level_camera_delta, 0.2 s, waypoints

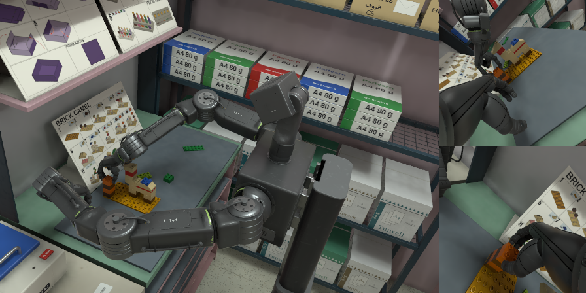R -275 931 1091, -1 100 0, -92 0 38, 26, tips 12 21 104, 20 59 105, 5 59 104, -8 36 47, -18 35 43. L -324 919 914, -1 100 0, -37 0 -93, 44, tips 12 -11 104, 20 -67 105, 5 -67 105, -8 -34 55, -18 -32 49. Base. Camera 1024, 8 56 83, 99 -14 0

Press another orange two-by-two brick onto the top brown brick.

R501509501500500499485t502523492i499488497m500489496r500500500l500500500 L499501500500500500501t500500500i500500500m500500500r500500500l500500500 B500500500
